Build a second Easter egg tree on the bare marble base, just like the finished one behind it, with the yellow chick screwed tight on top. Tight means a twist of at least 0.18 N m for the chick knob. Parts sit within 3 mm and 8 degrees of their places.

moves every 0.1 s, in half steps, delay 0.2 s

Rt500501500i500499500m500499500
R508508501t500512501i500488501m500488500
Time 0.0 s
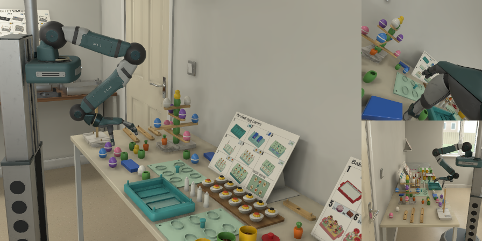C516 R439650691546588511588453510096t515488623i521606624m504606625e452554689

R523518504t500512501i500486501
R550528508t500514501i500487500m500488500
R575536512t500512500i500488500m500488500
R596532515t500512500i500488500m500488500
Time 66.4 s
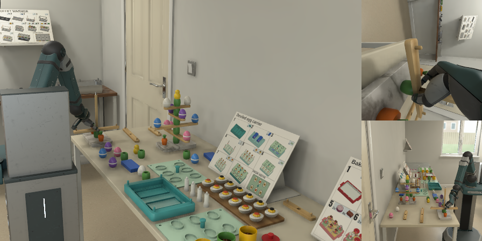C516 R387670791562570535450500587015t515525624i515566625m506544568e360555704

Rt500501500i500499500
Rt500499500i500501500
R500498500t500497500i500503500
Rt500495500i500505500
Rt500493500i500508500m500500502
Rt500496500m500499503
R495488497m500500504
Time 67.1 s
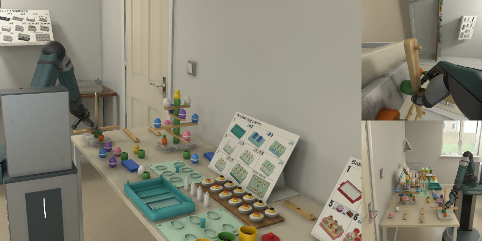C516 R387670791562570535450500587019t515522624i515570625m506544569e360555704

R491474495500498500500m500500503
R489468494m500500502
R487468492500498500500m500500502
R491478495
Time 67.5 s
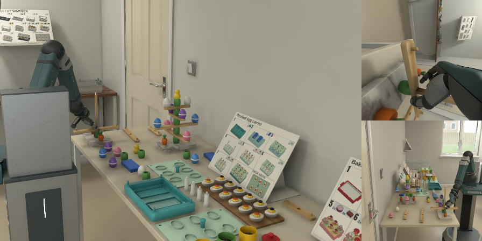C516 R386667791562570536450500586026t515518624i515576625m506543573e360553702

hold
hold
hold
hold
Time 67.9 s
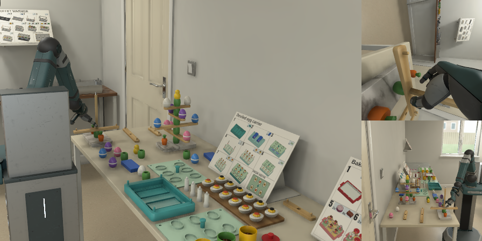C516 R384663790561570536449500586026t515518624i515576625m506543574e358551698

Ri500501500
Rt500495501i501507501m499500508
Rt500485502i503516502m498509529
Rt500476500i505524500m498537546
Rt500476497i505521497m498560539
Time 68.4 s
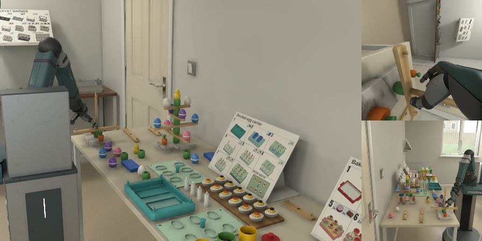C516 R384663790561570536449500586032t515515625i516581626m506543580e358551698

Ri503513497m500545521
Rm501526502
Rm500512499
hold
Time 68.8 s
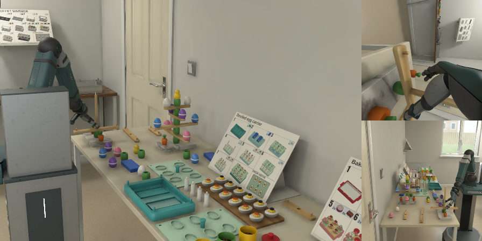C516 R384663790561570536449500586096t515489623i521605624m504597626e358551698

hold
R490496485503504506500t500514501i500492501m500489500
R479494467504508514500t500518502i500488501m500487500
R479490443505514521500t500516501i500486500m500488500
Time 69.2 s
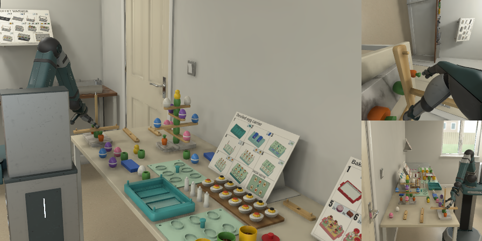C516 R384663790561571536449499586096t515488623i521605624m504606625e358551698

R491490429508520525500t500513500i500488500m500488500
R512494425508526525500t500512500i500488500m500488500
R534498432506530523500t500504500i500489500m500488500
R552500443505532521500t500503500i500495500m500495500
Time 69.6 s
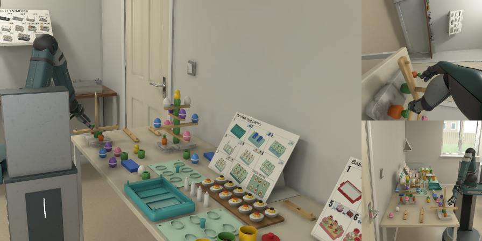C516 R381661777553578534461487591064t515509624i521588625m504588625e357547690

R564502453507532519500t500498500i501500500m500499500
R573502462509534517500t500503500i500499500m501500500
R578502469508534515500i500498500m500497500
R583502475508534515500m500499500
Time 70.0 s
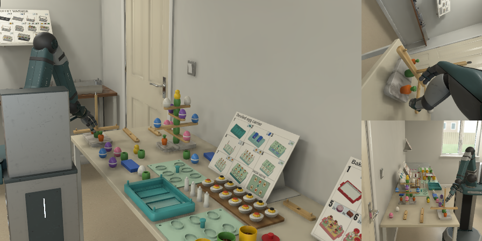C516 R391661765547584526486478597053t515512624i521581625m504581625e358545684

R587502476508534515500t501500500i501500500
R590502478510534515500t500503500i500498500m500499500
R589502476510534515500t500501500i500499500m500499500
R589502474510534515500t500503500i500498500
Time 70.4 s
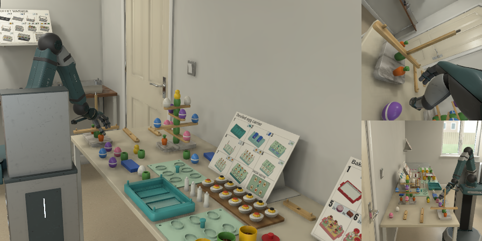C516 R408662760542588521513471595049t515515624i521579625m504580625e363545683

R586502470510534515500t500499500i500501500
R586502466512534514500i500501500
R585502462512534514500
R585502462512534514500
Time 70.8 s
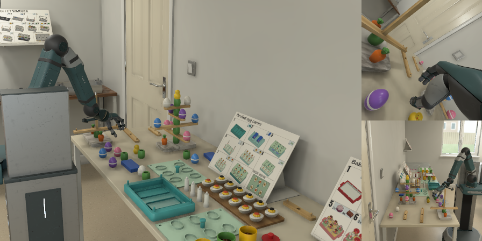C516 R425663755536591519539467586047t515516624i521578625m504579625e370547684

R583502461512532514500
R583502463513532516500i500499500
R585502464513532516500
R588504466513532516500
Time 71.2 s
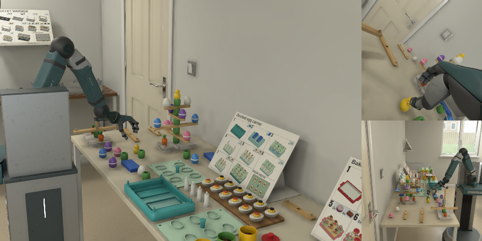C516 R442663747530593519562465570048t515516624i521579625m504579625e376548683

R590504468513532516500
R590504469513532516500
R591502471513532518500
R593502473513530518500
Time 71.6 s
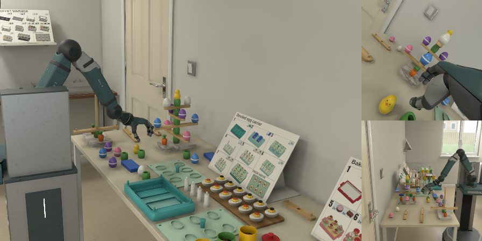C516 R460664741523595522581469550047t515516624i521578625m504579625e384551682

R593504473513530518500
R593504473515530518500
R593504475515530518500
R593506475515530518500
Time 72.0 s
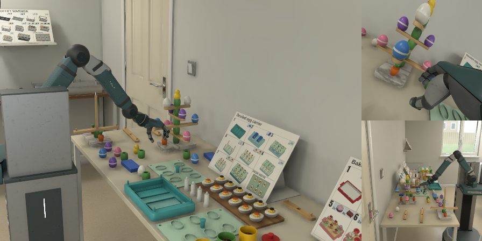C516 R479665736514595528594478527047t515516624i521578625m504579625e393556682

R593510475515530518500
R591514475515530516500
R587518476515528516500
R570518479512524514500
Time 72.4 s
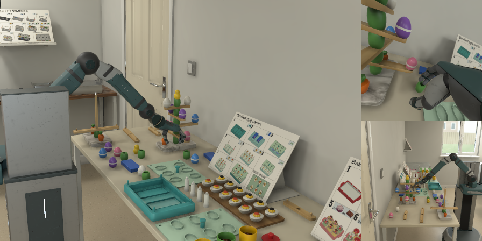C516 R499667732508593536599490503047t515516624i521578625m504579625e403564682

R550516484509518509500
R527508490505510503500
hold
R500500498
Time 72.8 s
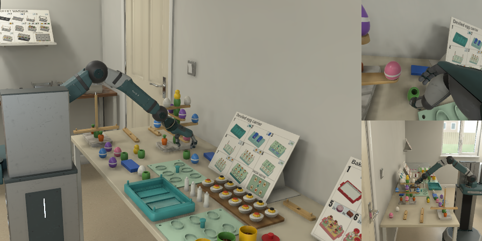C516 R512670729506591542599500487047t515516624i521578625m504579625e412573681

hold
R500502500
R501516504
R501532508500498500500
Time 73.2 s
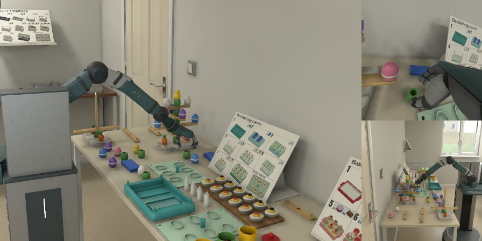C516 R512670729506591542599500486047t515516624i521578625m504579625e413574681

R502542510
R504542510t500505500i500495500m500495500
R501536508
R501528506i500495500m500495500
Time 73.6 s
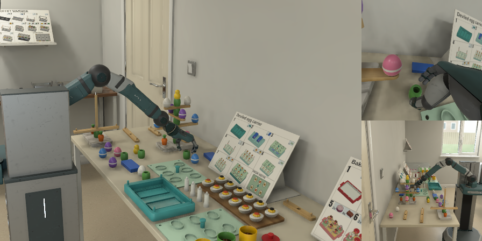C516 R513677731506591542599500487047t515516624i521578625m504579625e415577683

R501516504t500504500i500495500m500495500
Rt500504500i500495500m500495500
Rt500504500i500495500m500495500
Rt500504500i500498500m500495500
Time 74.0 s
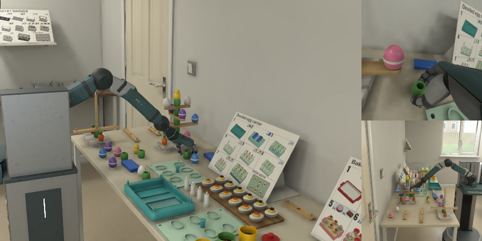C516 R513682732506590542599500487035t515521624i521571625m504572625e417581684

Rt500499500i500501500m500495500
Rt500504499i500497499m500500499
R500498500t500509498i500494499m500499499
R500482500
